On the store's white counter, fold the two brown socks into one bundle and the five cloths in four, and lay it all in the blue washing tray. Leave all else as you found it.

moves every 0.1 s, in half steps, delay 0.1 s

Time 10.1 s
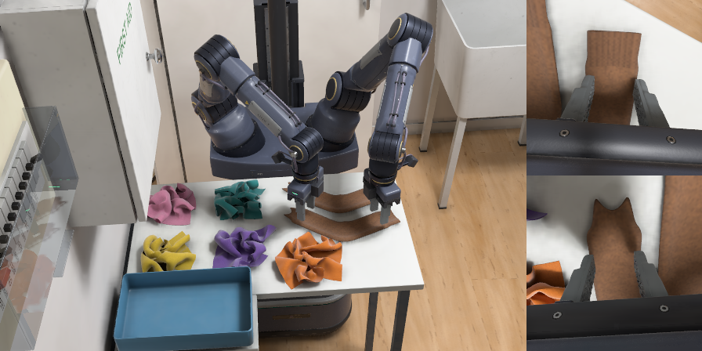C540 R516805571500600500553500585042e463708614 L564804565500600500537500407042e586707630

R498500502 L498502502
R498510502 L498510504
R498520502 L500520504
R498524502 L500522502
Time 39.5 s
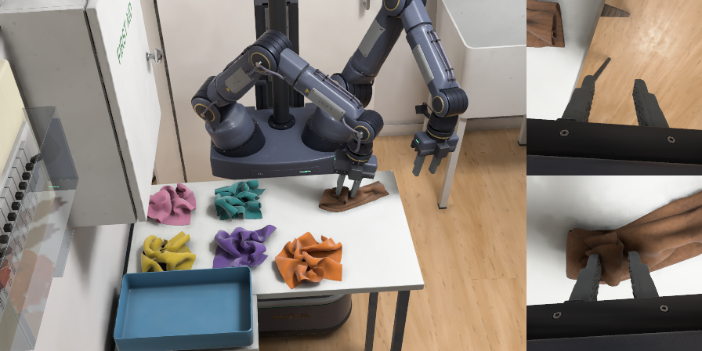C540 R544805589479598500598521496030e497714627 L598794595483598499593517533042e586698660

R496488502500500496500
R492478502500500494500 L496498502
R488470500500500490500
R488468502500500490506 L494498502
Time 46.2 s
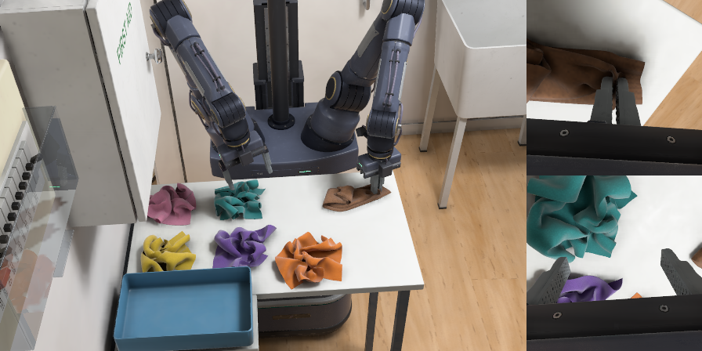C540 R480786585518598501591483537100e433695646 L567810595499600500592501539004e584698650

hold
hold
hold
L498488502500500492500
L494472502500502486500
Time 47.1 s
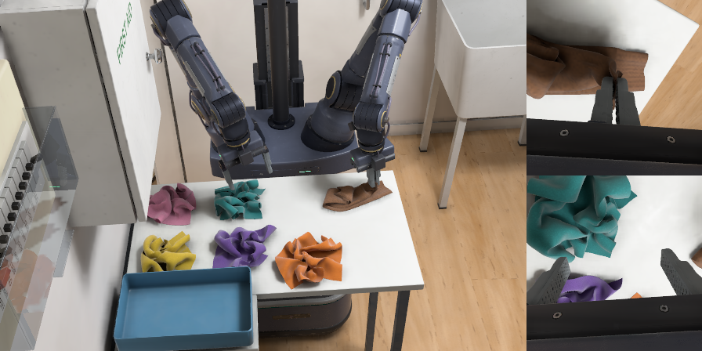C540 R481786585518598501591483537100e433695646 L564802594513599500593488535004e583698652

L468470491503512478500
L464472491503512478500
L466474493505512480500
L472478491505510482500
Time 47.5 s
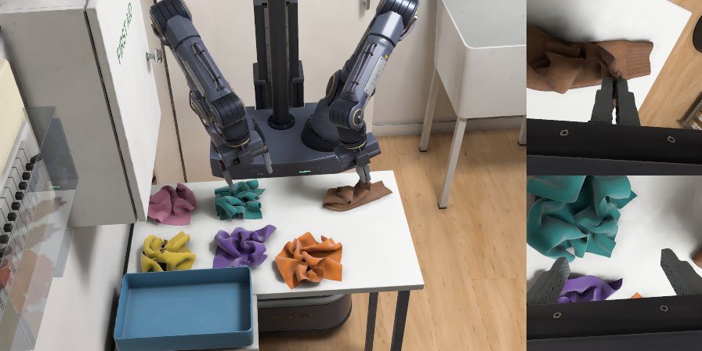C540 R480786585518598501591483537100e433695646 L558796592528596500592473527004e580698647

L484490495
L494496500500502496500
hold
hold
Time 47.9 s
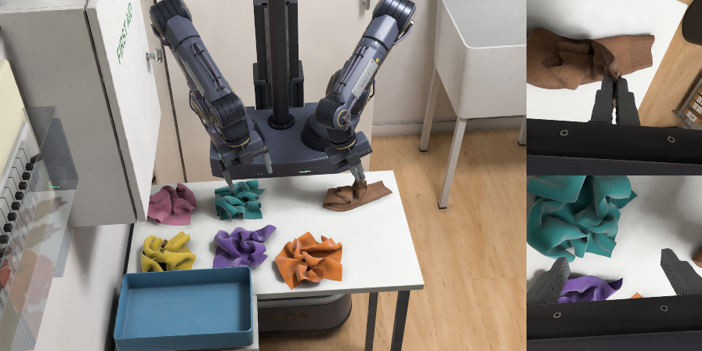C540 R480786585518598501591483537100e433695646 L555794591534594501591466524004e577698642

hold
hold
L500500502
hold
hold
L500500502
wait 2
L490500500502504500500
L480502497502508502500
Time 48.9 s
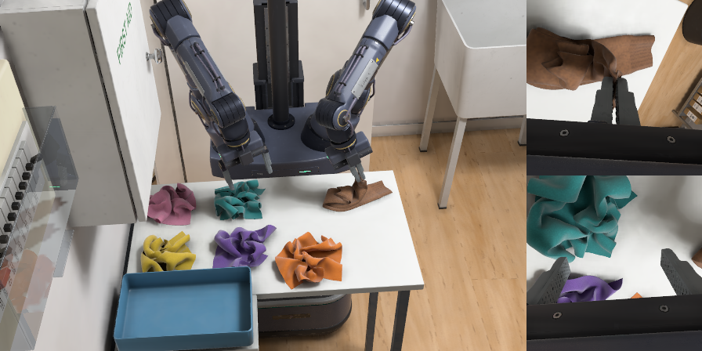C540 R480786585518598501591483537100e433695646 L555794591534594501591467523004e577698642

L472502495504510502500
L468502495504512502500
L464504495504514500500
L464508495504514500500
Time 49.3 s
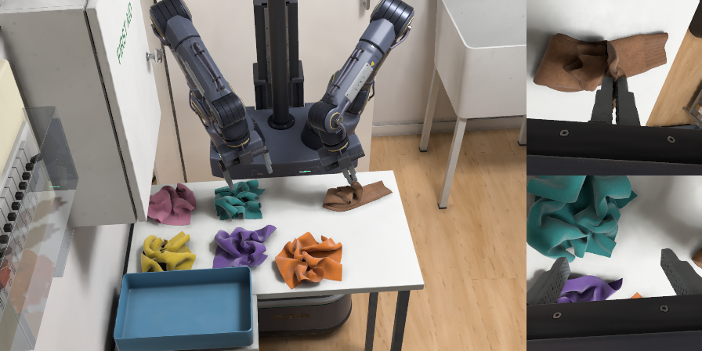C540 R480786585518598501591483537100e433695646 L548795590533594501593467515004e575699639

L460516495506516500500
L458526497506518502500
L460534497506518502500
L464532497504516500500
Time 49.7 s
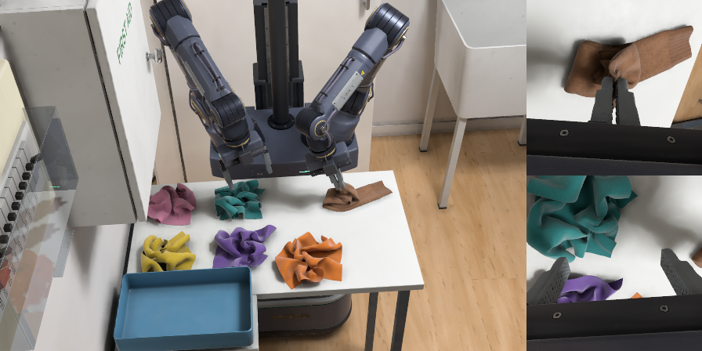C540 R480786585518598501591483537100e433695646 L540799588533595501595467502004e571701631

L478520499502510500500
hold
hold
hold
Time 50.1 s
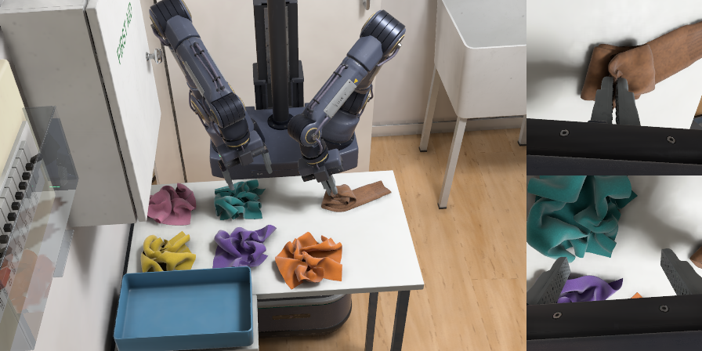C540 R480786585518598501591483537100e433695646 L536803588533595501595468496004e568703626

hold
L498498502500500500510
L496496502500500500518
hold
L498494502
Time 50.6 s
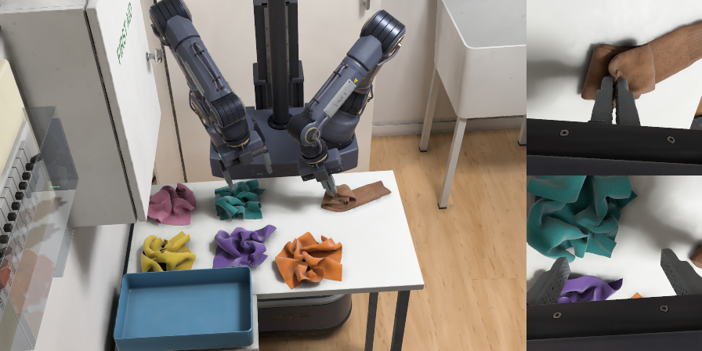C540 R480786585518598501591483537100e433695646 L535803588532595501595468496004e568703626

L498484502500500502500
L498472502500500506513
L500468502500500508500
L502470502500500510500
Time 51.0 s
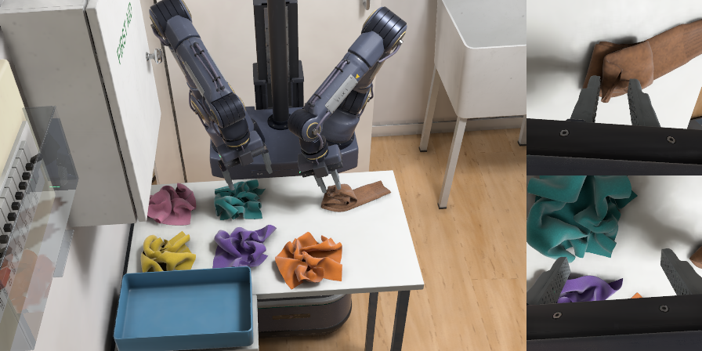C540 R480786585518598501591483537100e433695646 L535799588530595501595470496030e569702628

L516478505498494512500
L534488509496488514500
L555494516496478514500
L569496518496472514504
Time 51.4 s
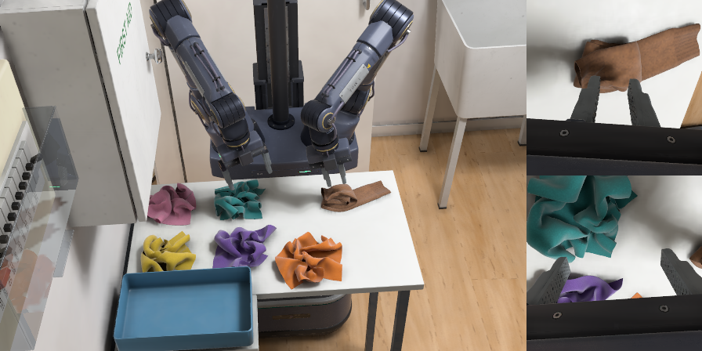C540 R480786585518598501591483537100e433695646 L540795589521598500598479503030e575700636

L573498520496472514500
L573500520496472514500
L565504516496476514500
L558512512498480512500
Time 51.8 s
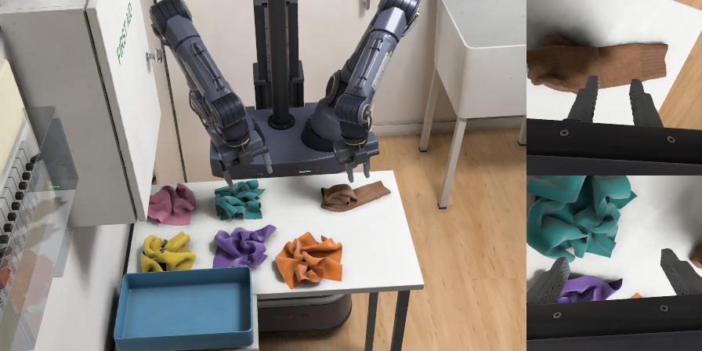C540 R480786585518598501591483537100e433695646 L556795593510599500597490524034e582697650

L554524512500484510500
L550530512500486508500
L544530511498488508503
L534524511498490506500
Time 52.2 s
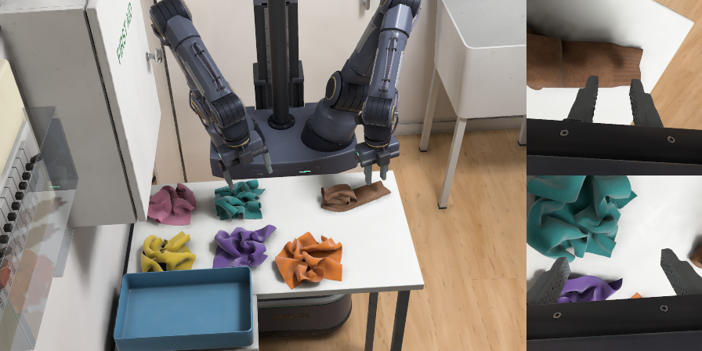C540 R480786585518598501591483537100e433695646 L567800595502600500594498535034e584697656

L520514507500494504500
hold
L500498502500500500503
L498498502
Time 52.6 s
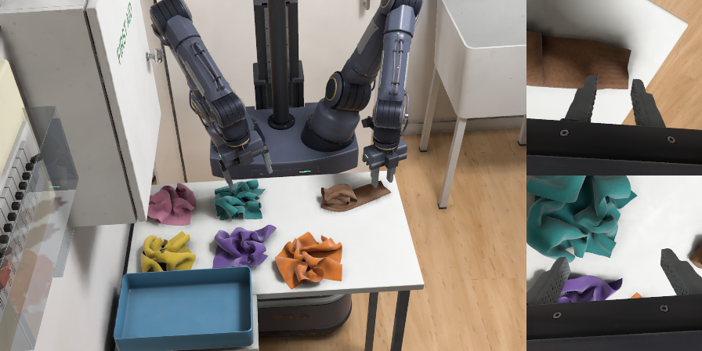C540 R481786585518598501591483537100e433695646 L570803596500600500592500538037e584697657

hold
hold
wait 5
L496510504500500500493
L492522508500500500489
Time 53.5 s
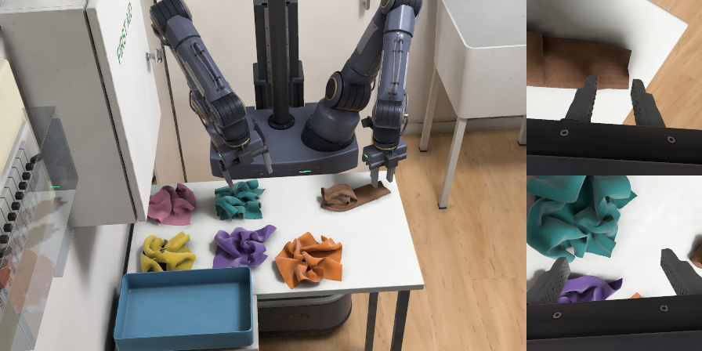C540 R480786585518598501591483537100e433695646 L570803596500600500592500538037e584697657

L492528508
L494526506
L496520506
L498514504
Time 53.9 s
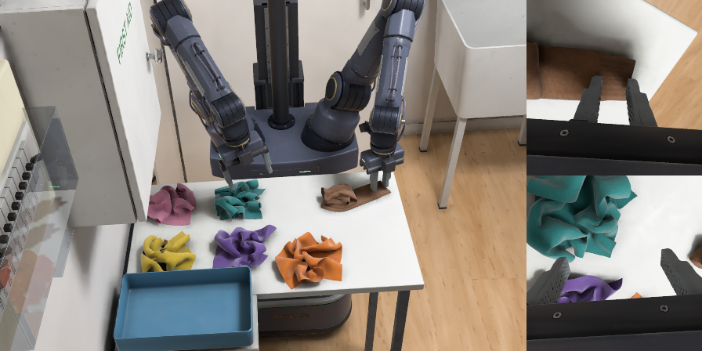C540 R480786585518598501591483537100e433695646 L569809597500600500592500538026e585698653

L500510502
L500508502
L500504502
hold
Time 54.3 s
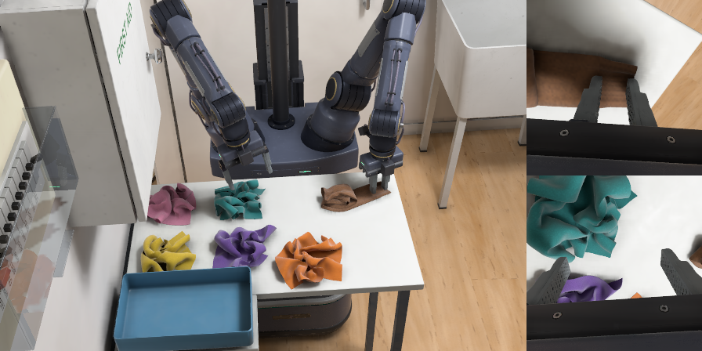C540 R480786585518598501591483537100e433695646 L569811597500600500592500538026e585698652

hold
L500504502500500500490
L500504502500500500490
L500504502500500500490
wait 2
L500504502500498500503
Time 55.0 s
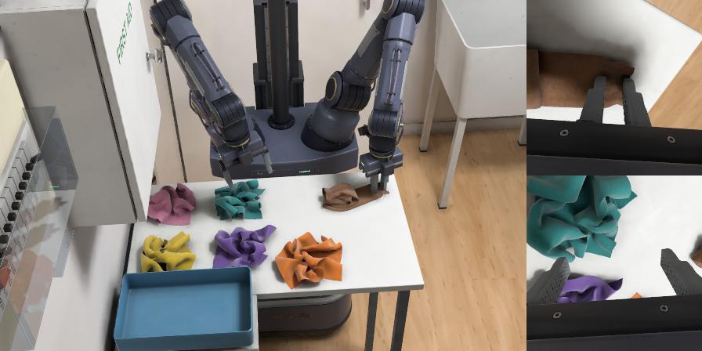C540 R480786585518598501591483537100e434695646 L569811597500600500592500538017e585698651

L500504502500498500494
L500504502500500500490
L500504502500500500490
hold
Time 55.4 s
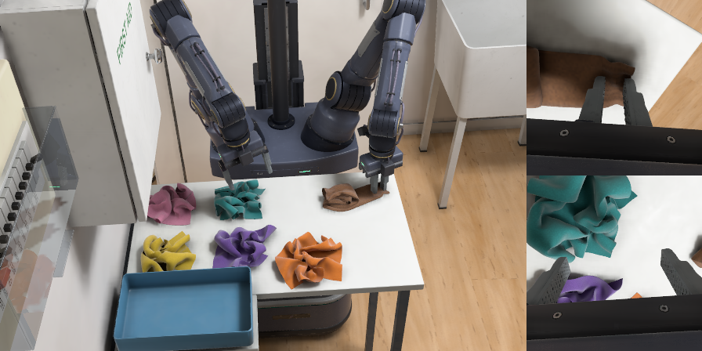C540 R480786585518598501591483537100e434695646 L569811597501600500592500539015e585698651

L500504504500500502503
hold
L500504504500500500494
L500504504500500500494
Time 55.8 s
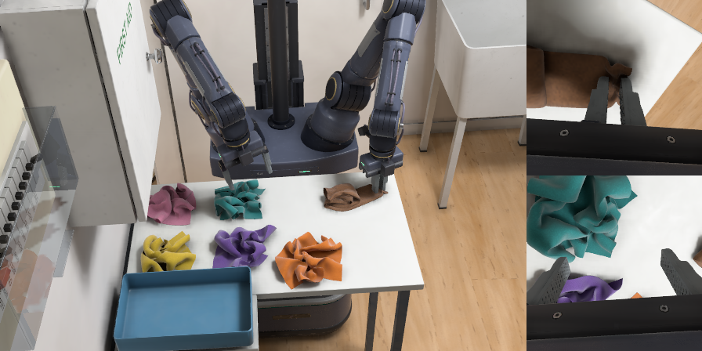C540 R480786585518598501591483537100e434695646 L569811597500600500592500539012e585698651

L500504504500500500494
hold
hold
hold
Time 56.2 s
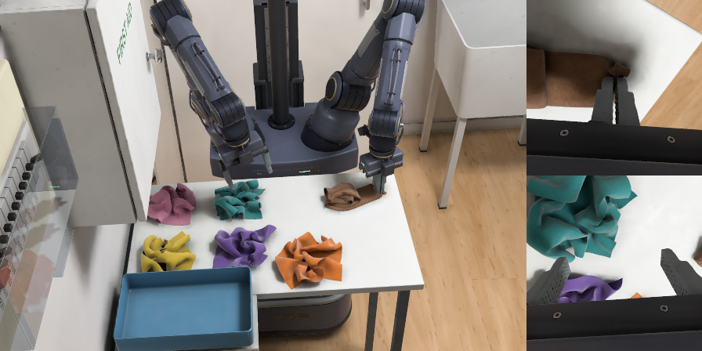C540 R480786585518598501591483537100e434695646 L569811597500600500592500539003e585698651

hold
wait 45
L496488500500502496500
L492472498500504492500
L490458496500506488500
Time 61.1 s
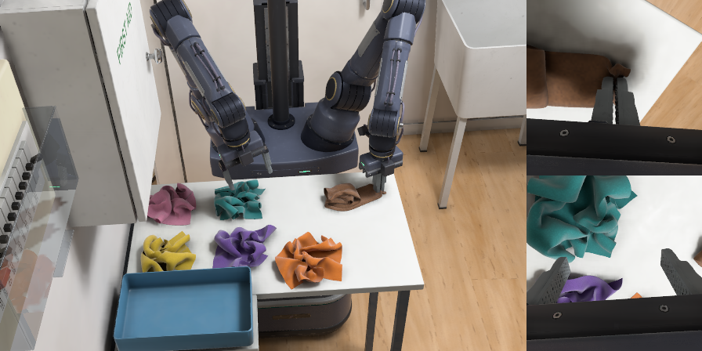C540 R481786585518598501591483537100e434695646 L569810597501600500592499539003e585698652

L488456496500506488500
L480458493500506486500
L472464491502506486500
L464466489502508486500
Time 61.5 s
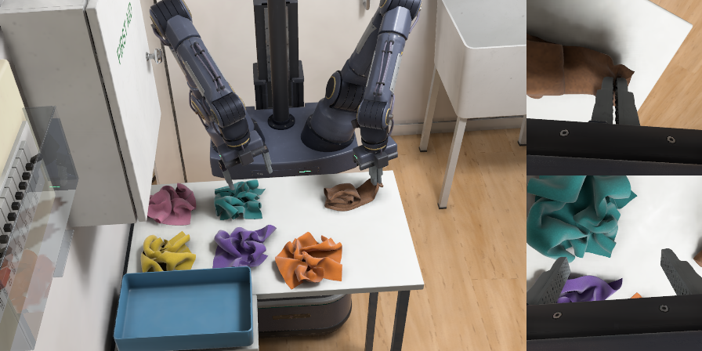C540 R480786585518598501591483537100e433695646 L566801595510599500593490535003e583697654

L462470489502508486500
L464474491500508488500
L470480493500508490500
L482488495
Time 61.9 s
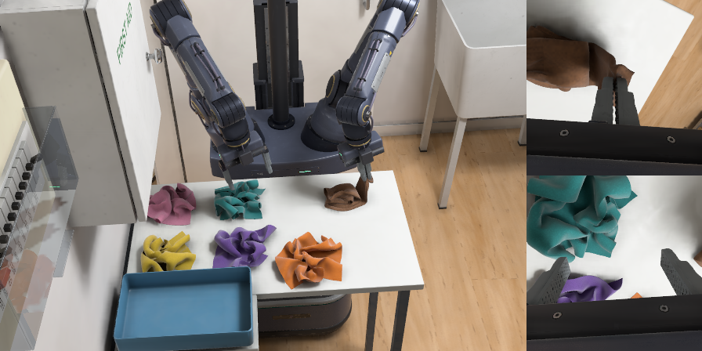C540 R480786585518598501591483537100e433695646 L558795593520598500594480529003e581697650

hold
hold
hold
L490500500502502498500
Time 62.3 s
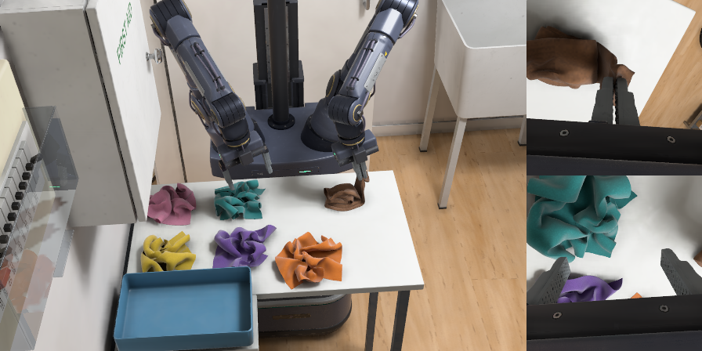C540 R480786585518598501591483537100e433695646 L556794592523597500594478527003e580697648

L480502495502506494500e497508472
L472504491502508492500
L470506491502508492500
L468506493502510492500
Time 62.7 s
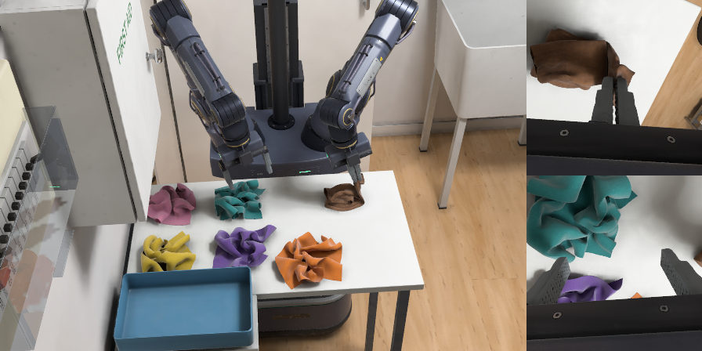C540 R480786585518598501591483537100e433695646 L551794590527596501594474523003e579698644

L466508493502512492500
L462518495504512492500
L460526495504514492500
L462532495504514492500
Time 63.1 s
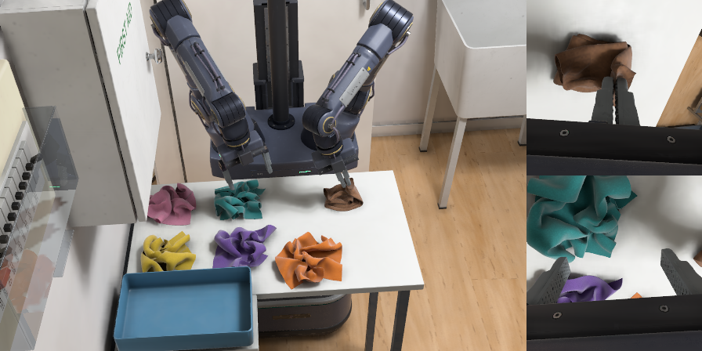C540 R480786585518598501591483537100e433695646 L544798588533595501594468514003e574700635

L466532497504512494500
L480520499
hold
hold
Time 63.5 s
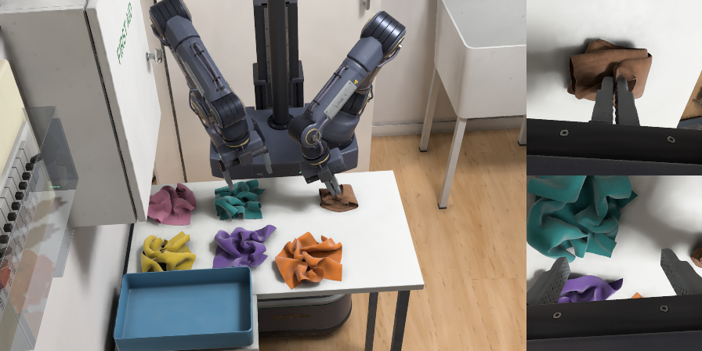C540 R480786585518598501591483537100e433695646 L538803587536593501593464507003e568703626

hold
L498498502500500500508
L496496502500500500519
L494494502
L494492502
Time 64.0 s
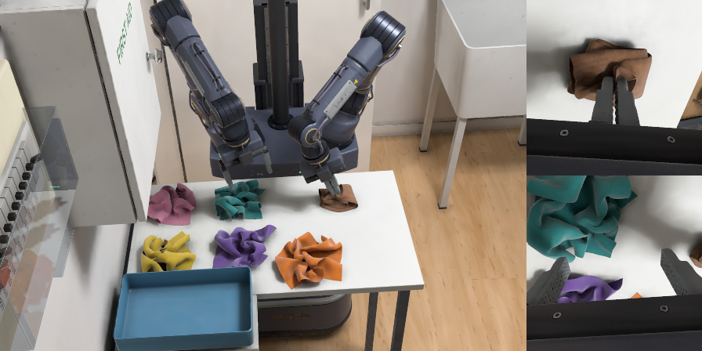C540 R480786585518598501591483537100e433695646 L538803588536593501593464507003e568703626

L494484502500500504500
L496472502500500510508
L498464502500500514500
L498466502500500514500
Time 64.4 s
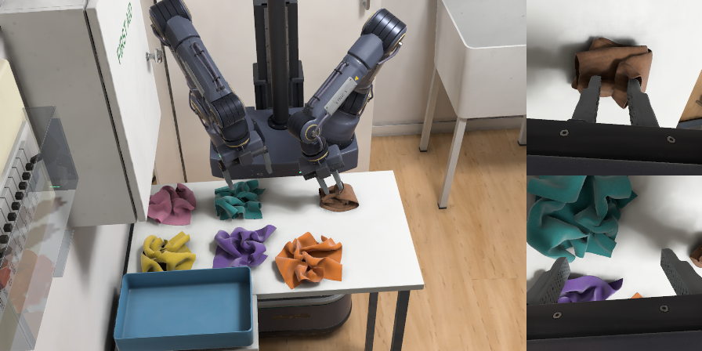C540 R480786585518598501591483537100e433695646 L536799587533595501594467507030e570702628

L498478502500500510500
hold
hold
hold
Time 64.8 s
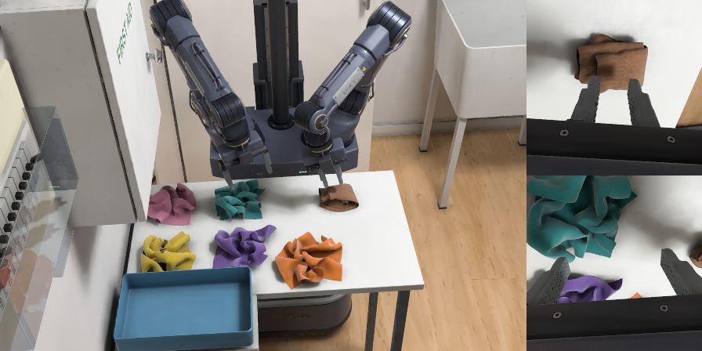C540 R480786585518598501591483537100e433695646 L536795588526597501596474507030e573701633

hold
hold
R512500502498492502500 L522494501500498504500
R526500503496482504500 L544488499498494508500
R536498503496476504500 L560484498498492512500
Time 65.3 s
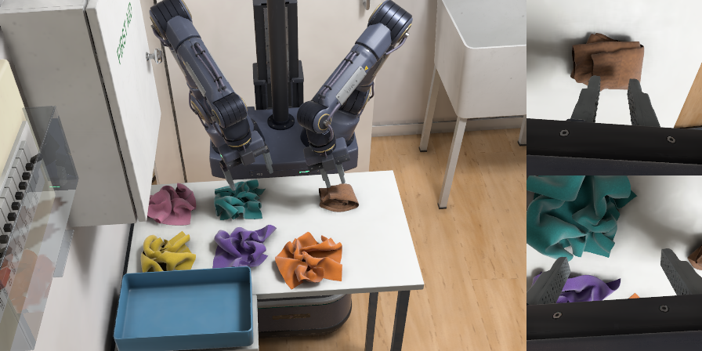C540 R482786585517599501590484541100e434695645 L539794587524597501597476508030e574700634

R538498505496474504500 L564484498498492514500
R540500505496474506500 L568484498497490516500
R544498503496472506500 L570482498497490516500
R548498504496468504500 L572482496497492516500
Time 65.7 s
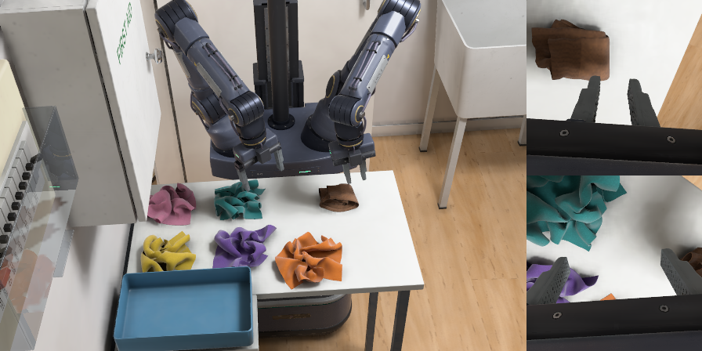C540 R490786586513599500581489558100e438695642 L553791587513599500598487515030e581698645

R546500506496468504496 L570484496500492514504
R546500504496470504500 L564486496500494514500
R548500504496470504500 L560488494500496512500
R548500506496470504500 L552490494500498510500
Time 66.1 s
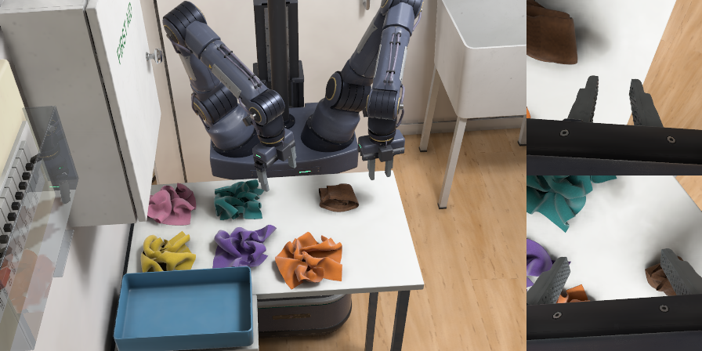C540 R501786586510600500566493575098e443696637 L568787585502600500598498520034e584698655

R550502506498470504500 L548492492500498510500
R556506506498468504500 L548494490500500510500
R560512506498466504500 L546494488500500508500
R560514506498466504500 L545494485500500508500
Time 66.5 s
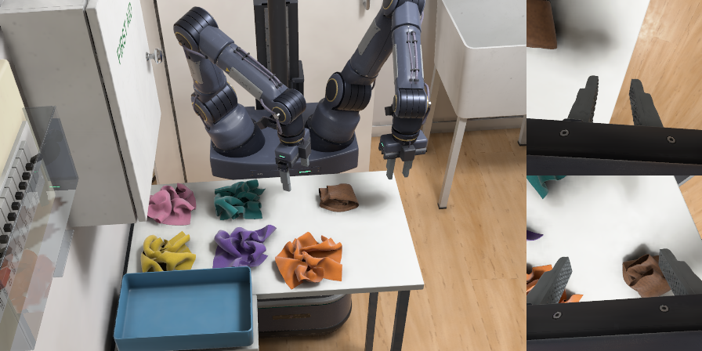C540 R513787587506600501546497589096e450697631 L579786583494600500598506520034e586698656

R560516506498468504500 L543494485500500508500
R560516506498468504500 L541496485500500508500
R558516506498468504500 L537494485498500508500
R554516506498470502500 L533494485498500506500
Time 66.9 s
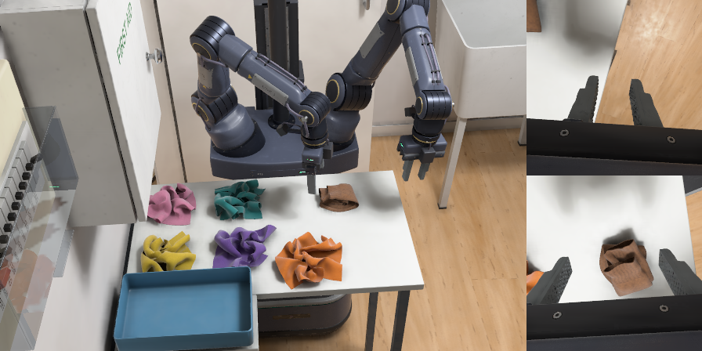C540 R526791588502600500523499597096e461701625 L588785579488599500597512520034e588699653

R550516508498474502500 L530496487500500504500
R544512505500476502500 L526496489500500504500
R536510505500480502500 L522496493500500504500
R518506503 L512498496
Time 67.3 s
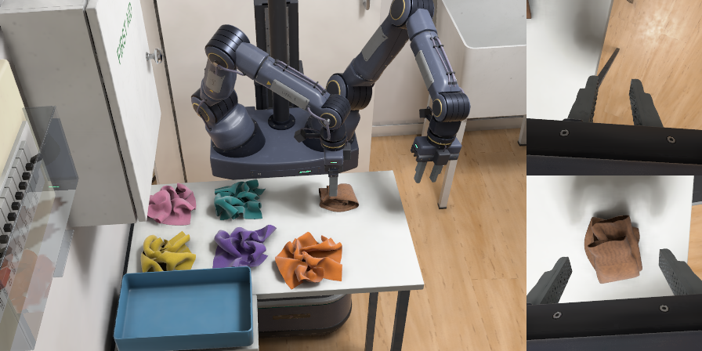C540 R536794588500600501504499600096e470705621 L595785576484599499597516520034e590701650

R504500502 L502498500
L498498502500500500500
R498498502500498500500
hold
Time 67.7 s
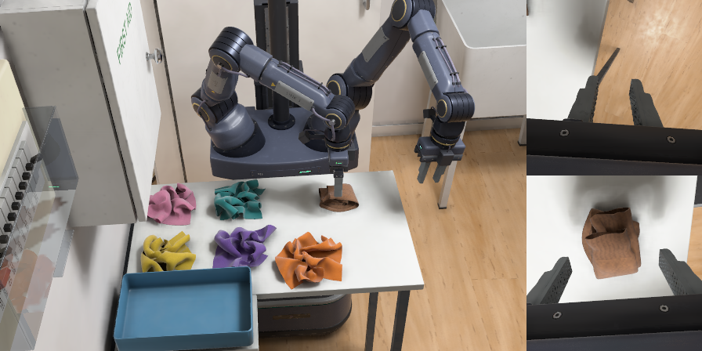C540 R538795589500600500501500600096e472706620 L596785576483599499597517520034e590702649

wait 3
R496498502 L496496502
L494496502
R496498502
hold
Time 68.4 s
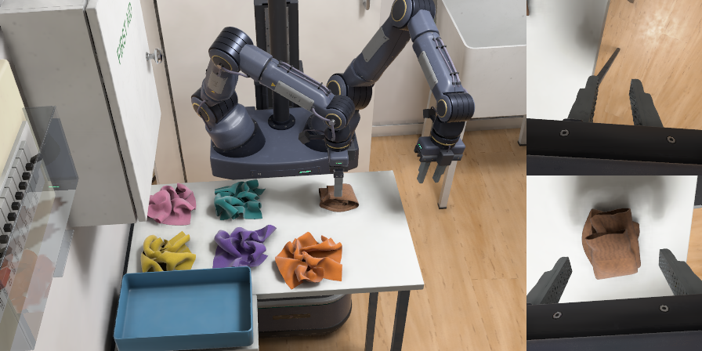C540 R538795589500600500500500600096e472706620 L596784576483599500596517520034e590701649

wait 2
R498498502 L498496502
Re500506506 Le504512504
Re498516510 Le502522506
R498496502e496522508 Le498528506
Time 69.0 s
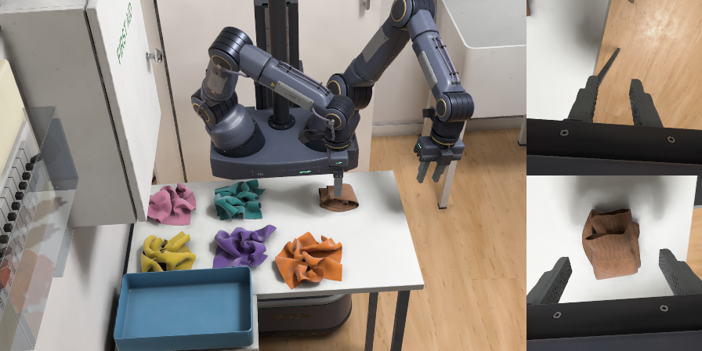C540 R538794589500600500500500600096e472707620 L596784576483599499597517520034e591702649

Re494526508 Le496530506
Re494530508 Le496534506
Re494534508 Le496538506
Re494534508 Le496538504
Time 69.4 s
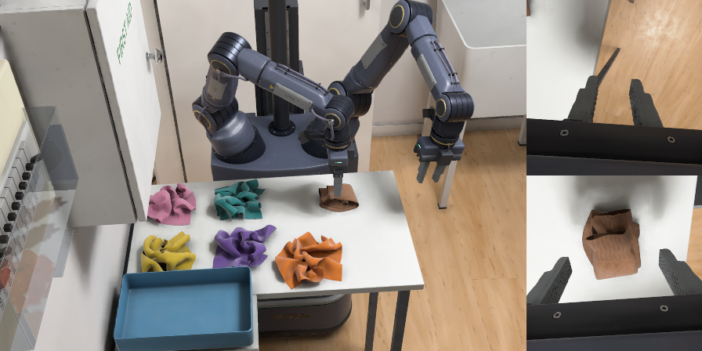C540 R538794589500600500500500600096e471712622 L596784576483599500597517520034e590708651

Re496534506 Le498536504
R498500502e496532506 Le498534502
Re498528506 Le498530502
Re498522504 Le498524500
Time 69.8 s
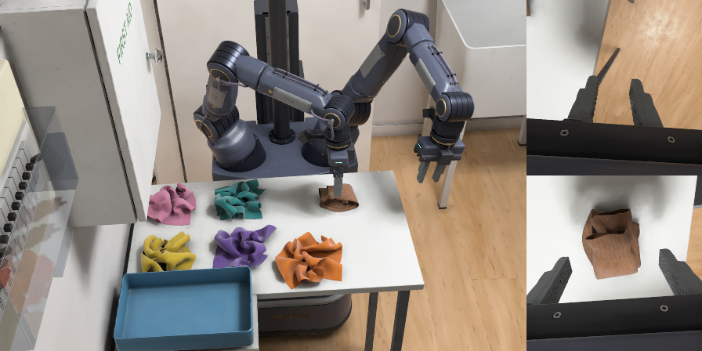C540 R538794589500600500500500600096e470719624 L596784576483599499596517520034e589716652

R498500502 L498500500
Re500508500 Le500510498
L498500502
hold
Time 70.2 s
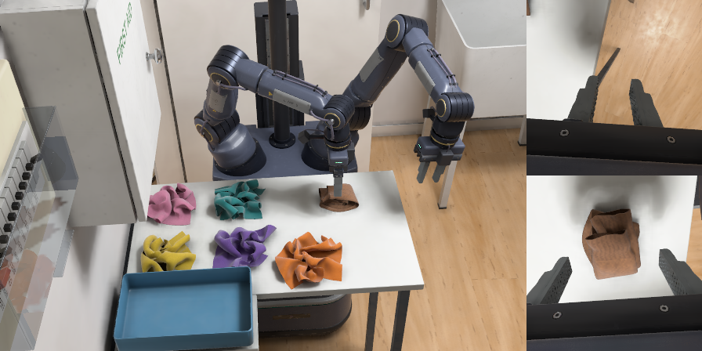C540 R538794589500600500500500600096e469722625 L596784576483599499597517520034e589719652

hold
hold
R498508500500500490500
R498516498499498478500
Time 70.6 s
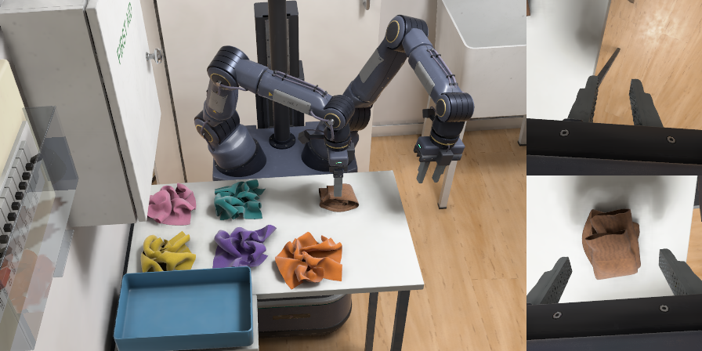C540 R538794589500600500500500600096e469722625 L596784576483599500597517520034e589720653

R496520496499498472500
R498522498499496470500
R498524500501496472500
R498524500501498474500
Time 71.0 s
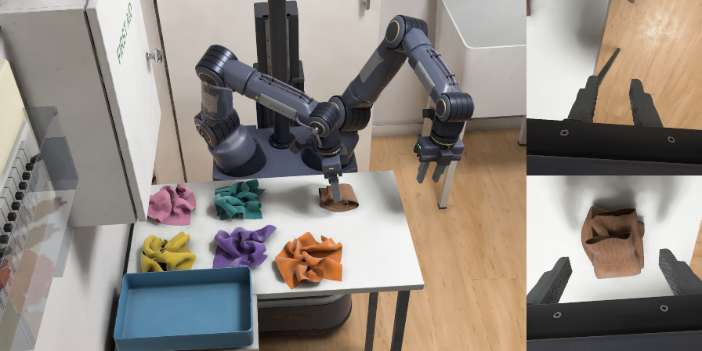C540 R538799588518598500498500600096e461721625 L596784576483599500596517520034e589720652

R500526500501500478500
R502526500501500484500
R504526502500500486500
R506526502500500488500
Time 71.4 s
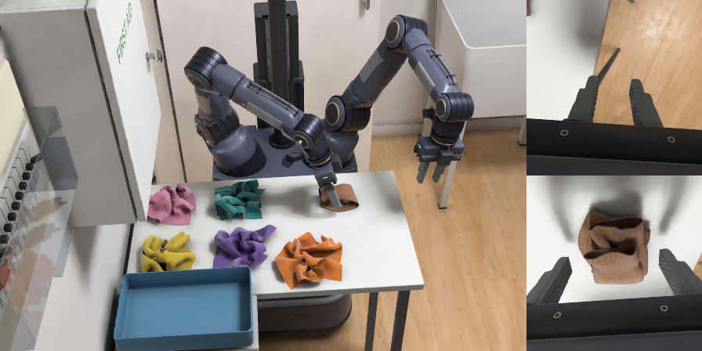C540 R538805587533594501498500600096e455722623 L596784576483599500596517520034e589720652

R506524502498500490500
R504520502498500492500
hold
R498502502
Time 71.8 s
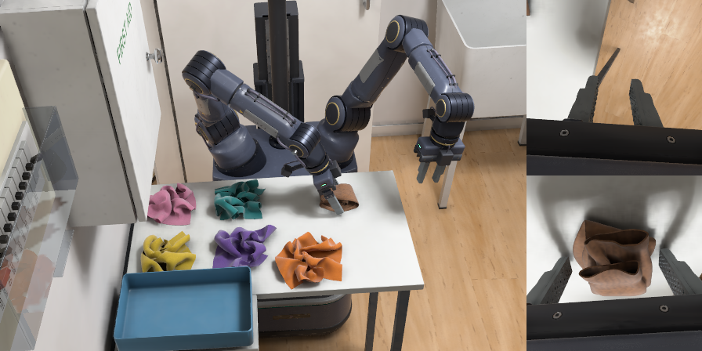C540 R540810588540592500498501600096e453723621 L596784576483599500596517520034e589720652

hold
hold
R498500502500500500479
hold
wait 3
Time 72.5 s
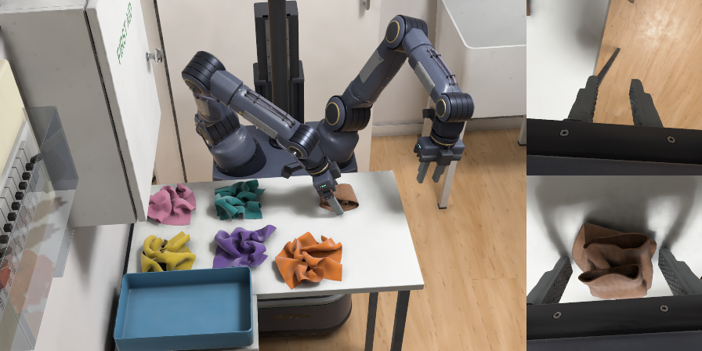C540 R540810588541591501498500600087e453723621 L596784576483599500597517520034e589720652

R500498500
R500498500500500500490
R498498502500500500490
R498498502500500500490
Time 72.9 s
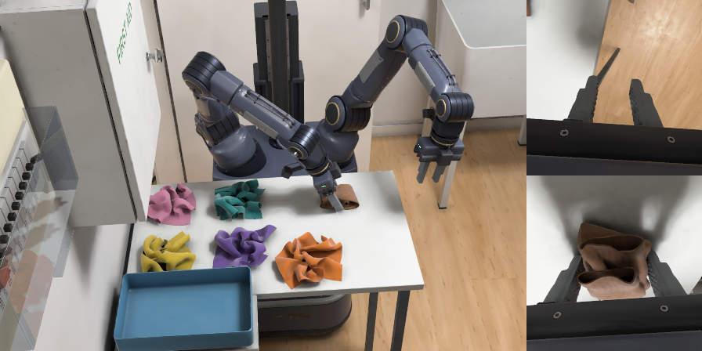C540 R540810587541591501498500600065e453723620 L596784576483599500596517520034e589720652

R498498502500500500490
R498500502500500500503
hold
R498498502500500500490
R498498502
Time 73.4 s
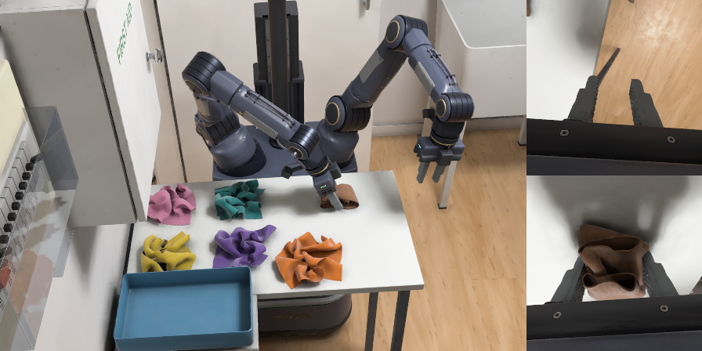C540 R540810587540591501498500600055e453723620 L596784576483599500596517520034e589720652

hold
hold
hold
R498498502500500498497
